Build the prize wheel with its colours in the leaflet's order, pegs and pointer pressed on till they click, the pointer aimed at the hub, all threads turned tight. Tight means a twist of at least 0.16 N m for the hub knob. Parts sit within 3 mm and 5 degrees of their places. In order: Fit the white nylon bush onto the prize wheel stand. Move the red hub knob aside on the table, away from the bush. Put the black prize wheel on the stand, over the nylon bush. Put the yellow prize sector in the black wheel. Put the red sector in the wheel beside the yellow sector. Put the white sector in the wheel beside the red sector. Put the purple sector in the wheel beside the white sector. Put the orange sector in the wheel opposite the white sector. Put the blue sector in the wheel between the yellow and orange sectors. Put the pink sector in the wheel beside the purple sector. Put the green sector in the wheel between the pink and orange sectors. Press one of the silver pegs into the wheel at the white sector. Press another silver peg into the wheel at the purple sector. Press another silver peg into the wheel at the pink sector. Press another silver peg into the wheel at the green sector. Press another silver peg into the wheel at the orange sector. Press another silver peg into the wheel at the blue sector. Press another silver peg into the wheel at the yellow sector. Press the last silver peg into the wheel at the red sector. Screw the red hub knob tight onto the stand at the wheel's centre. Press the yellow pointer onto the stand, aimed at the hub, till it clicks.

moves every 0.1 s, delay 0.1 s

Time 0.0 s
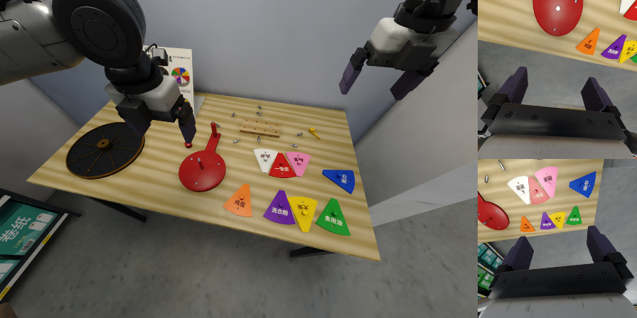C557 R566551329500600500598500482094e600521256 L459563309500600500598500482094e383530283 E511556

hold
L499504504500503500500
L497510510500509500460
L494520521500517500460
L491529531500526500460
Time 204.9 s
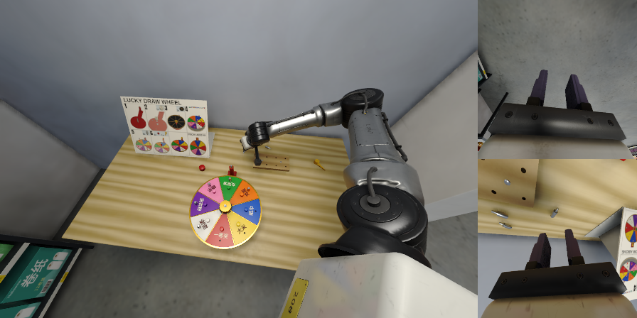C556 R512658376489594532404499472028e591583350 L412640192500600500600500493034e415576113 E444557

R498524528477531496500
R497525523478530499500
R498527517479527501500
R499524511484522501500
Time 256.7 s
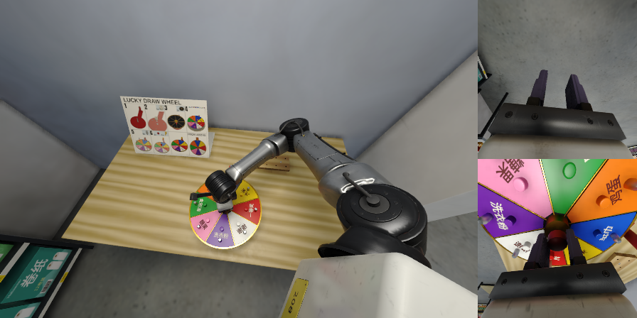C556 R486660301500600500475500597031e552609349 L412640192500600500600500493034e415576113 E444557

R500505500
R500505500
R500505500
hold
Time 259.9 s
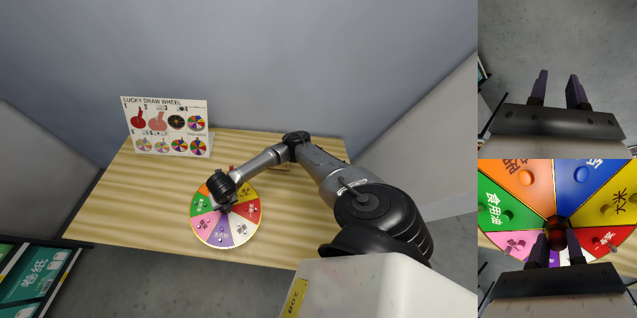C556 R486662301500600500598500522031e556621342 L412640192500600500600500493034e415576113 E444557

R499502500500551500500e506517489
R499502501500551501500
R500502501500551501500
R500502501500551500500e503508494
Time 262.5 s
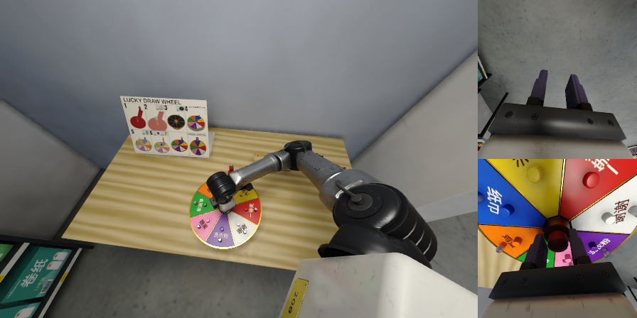C556 R486662301500600500564500423039e558625339 L412640192500600500600500493034e415576113 E444557

R499500500500448500500
R500500500501447500500
R500500500500447500500
R500500500500447500500
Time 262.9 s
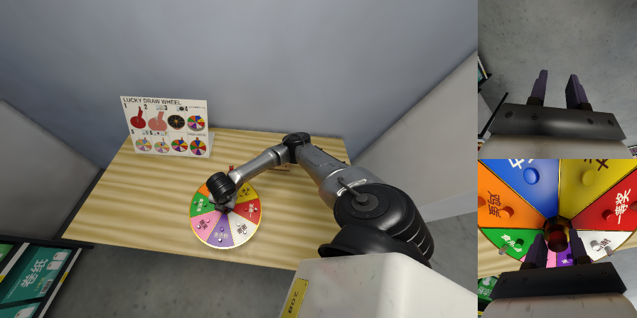C556 R486662301500600500600500490039e555619344 L412640192500600500600500493034e415576113 E444557

R500500500500446500500
R500500500500446500500
R500500500500447500500
R500500500500447500500
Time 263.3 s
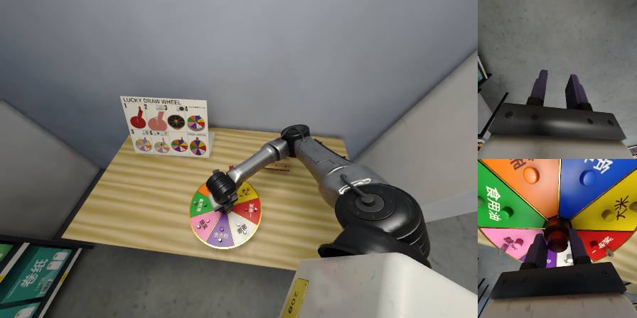C556 R486662301500600500577500564039e554613347 L412640192500600500600500493034e415576113 E444557

R500500500500446500500
R500500500501446500500
R500500500501447500500
R500500500500447499500
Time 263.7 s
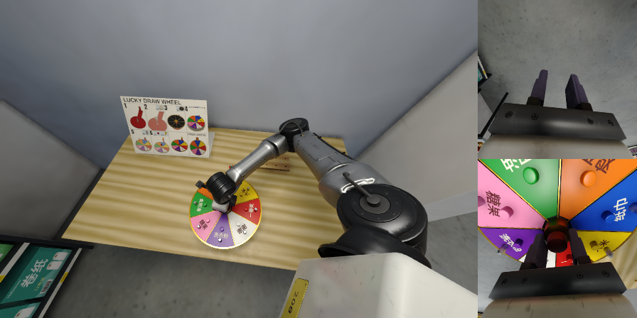C556 R486662301499600500509500600039e551608349 L412640192500600500600500493034e415576113 E444557

R500500500500454499500
R500499500500465500500
R500499500500479500500
R500500500
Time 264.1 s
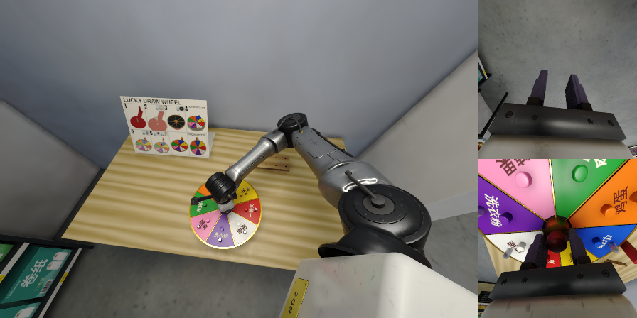C556 R486662301500600500457500590039e550605350 L412640192500600500600500493034e415576113 E444557

hold
R500500499500500500482
hold
R500500500
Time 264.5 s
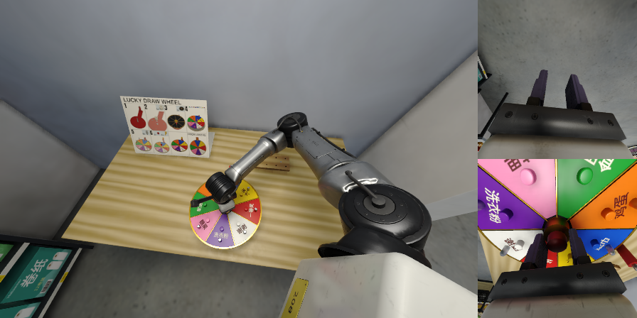C556 R486662301500600500456500590039e550605350 L412640192500600500600500493034e415576113 E444557

hold
hold
hold
hold
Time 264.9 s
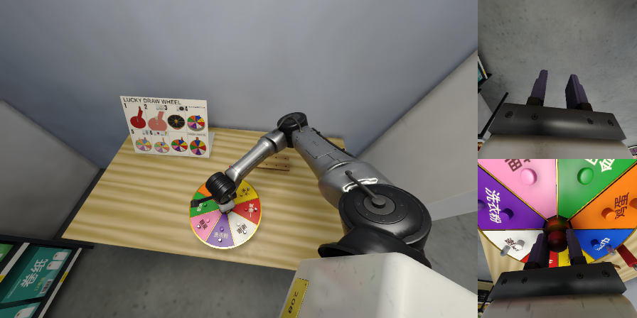C556 R486662301500600500456500590031e550605350 L412640192500600500600500493034e415576113 E444557

hold
R500500501500512500500
R500500501500526500500
R500500501500540500500
R500500500500549500500
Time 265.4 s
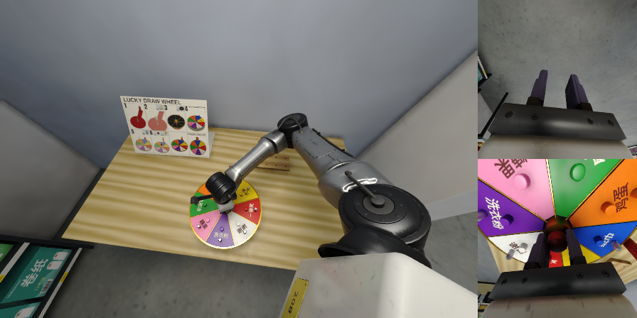C556 R486662301500600500480500598031e551607350 L412639192500600500600500493034e415576113 E444557

R500500500500553500500
R500500500500553501500
R500500500500553501500
R500500500499554500500
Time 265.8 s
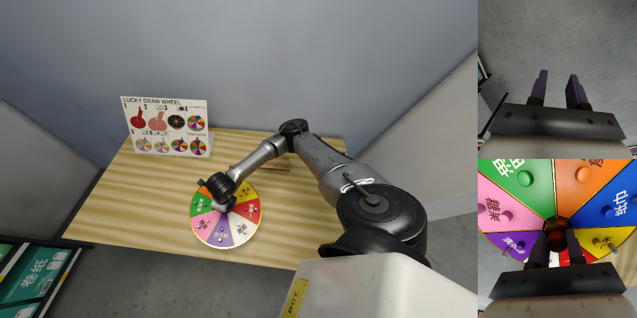C556 R486662301500600500554500584031e553612347 L412639192500600500600500493034e415576113 E444557

R500500500499554500500
R500500500500554501500
R500500500500553501500
R500500500499554501500
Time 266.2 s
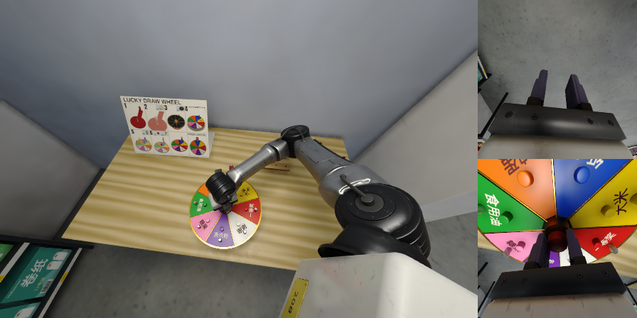C556 R486662301500600500598500520031e555617345 L412639192500600500600500493034e415576113 E444557

R500500500499554501500e506516490
R499500500500554501500
R499500500500553500500
R499500500500553500500
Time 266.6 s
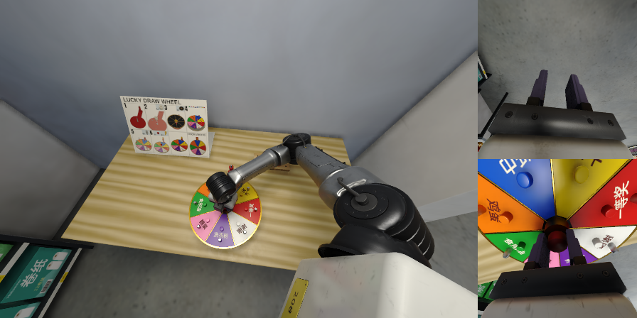C556 R486662301500600500583500445031e557623341 L412639192500600500600500493034e415576113 E444557

R499499500500554501500
R499499500500554501500e504511491
R499499500500554500500e502506495
R499499500500552500500e500500500
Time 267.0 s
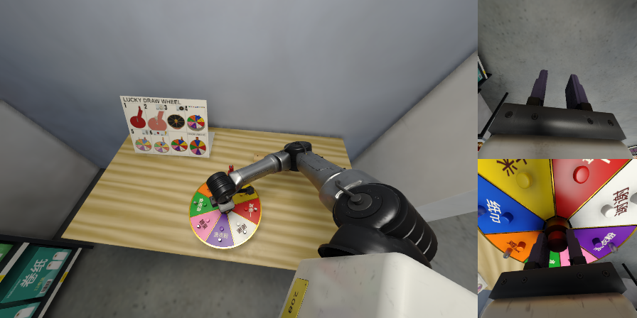C557 R484661304500600500520500402031e556626341 L411637196500600500600500494034e415574116 E444557

R499499501500544500500
R499499501500533500500
R499500501500518501500e501503498
R499500501500506501500
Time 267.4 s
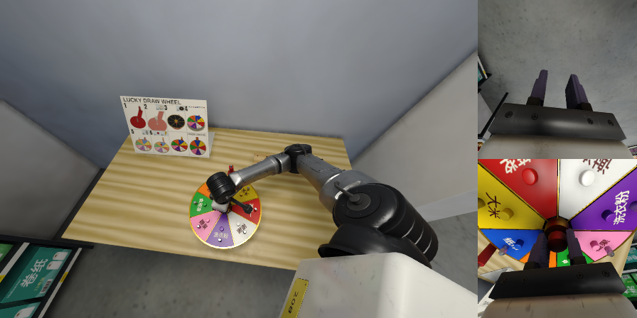C556 R486663301500600500462500407031e559630336 L412640192500600500600500493034e415576113 E444557

R499500501500501500500
hold
hold
R499500501500499500510
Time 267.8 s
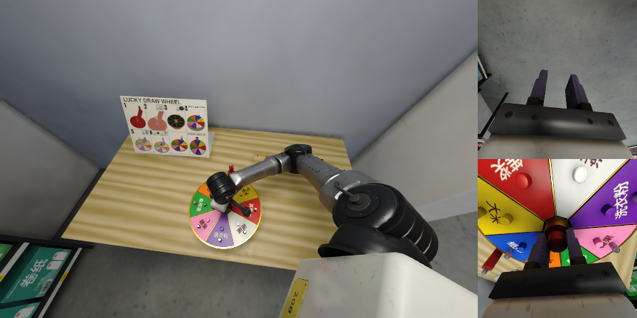C557 R484661304500600500461500408031e556627340 L411638196500600500600500494034e415574116 E444557

R499500501500499500508
hold
hold
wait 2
R501500499500493500500
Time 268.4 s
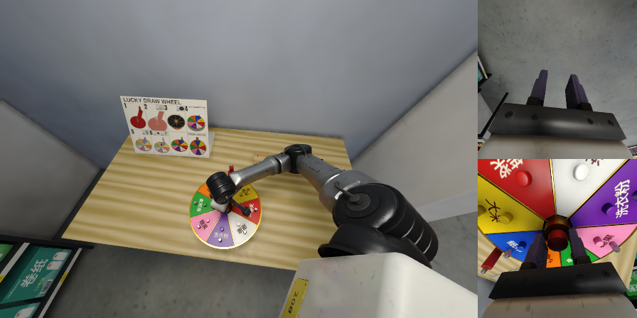C556 R486662301500600500460500408039e558629336 L412639192500600500600500493034e415576113 E444557

R500500500500482500500
R500500500500468500500
R500500500500456500500
R500500500500449500500
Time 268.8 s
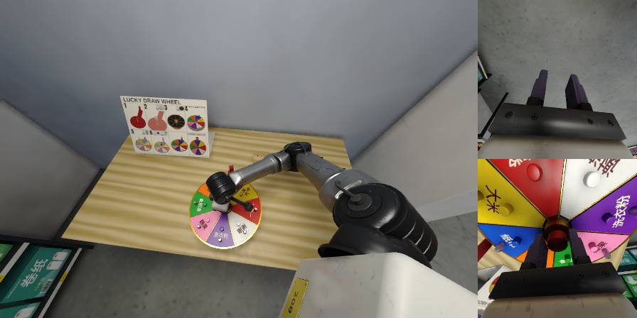C557 R484661304500600500494500400039e555624343 L411638196500600500600500494034e415574116 E444557

R500500500500447500500
R500500500500447500500
R500499500500446500500
R500500500500446500500
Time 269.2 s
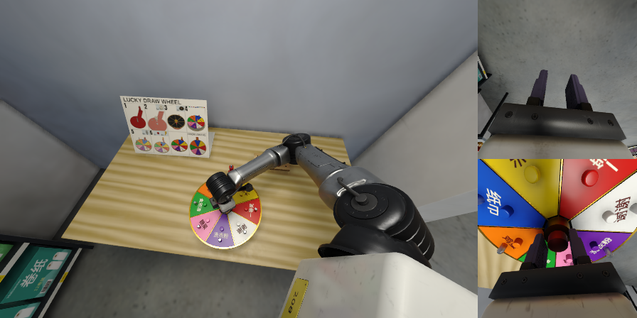C557 R484661304500600500566500425039e553617347 L411638196500600500600500494034e415574116 E444557

R500500500500446500500
R500500500500447500500
R500500500500447500500
R500500500500446500500
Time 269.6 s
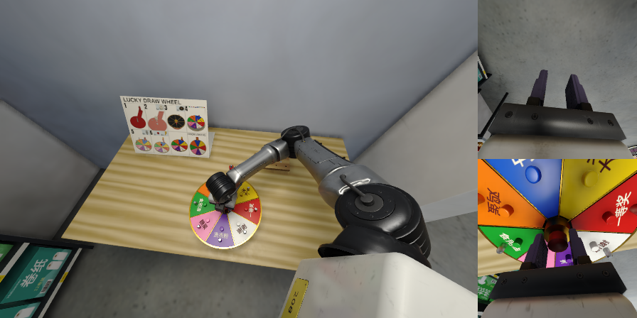C557 R484661304500600500600500494039e551612351 L411638196500600500600500494034e415574116 E444557

R500500500500446500500
R500500500500447500500
R500500500500447500500
R500500500501446500500
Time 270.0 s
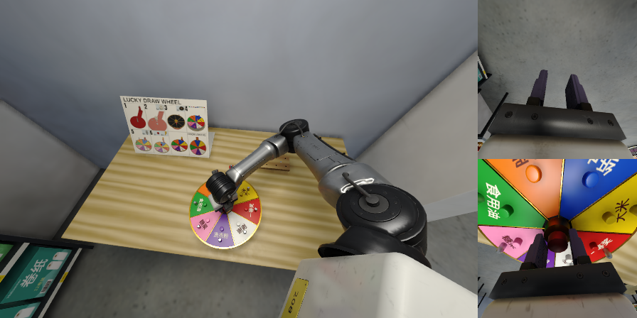C557 R484661304499600500574501567039e549607353 L411638196500600500600500494034e415574116 E444557

R500499500501446500500
R500499500500446500500
R500500500500446499500
R500500500500452500500
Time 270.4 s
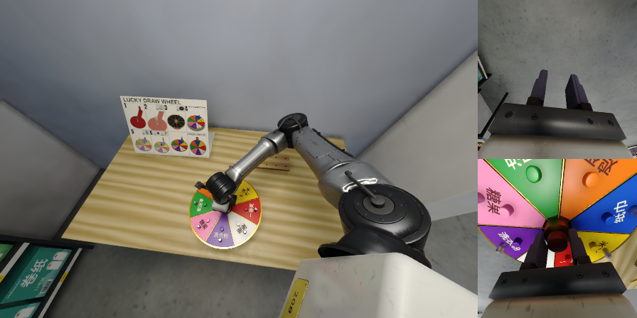C557 R484660304499600500504500600039e547602355 L411638196500600500600500494034e415574116 E444557

R500500500500461500500
R500500500500475500500
R500500500500489500500
hold
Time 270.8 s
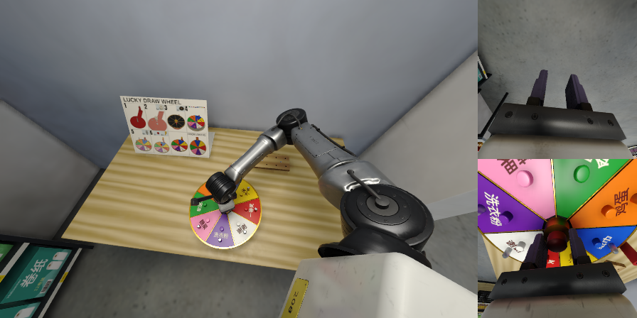C557 R484661304500600500457500590039e546600356 L411638196500600500600500494034e415574116 E444557

hold
R500500500500500500482
hold
hold
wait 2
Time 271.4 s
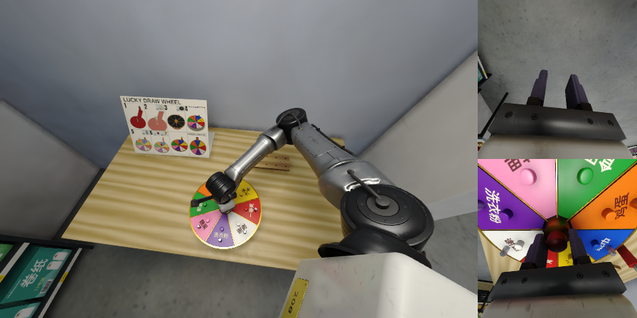C557 R484661304500600500456500590033e546600356 L411638196500600500600500494034e415574116 E444557

hold
hold
hold
R500500501500513500500
R500500501500527500500
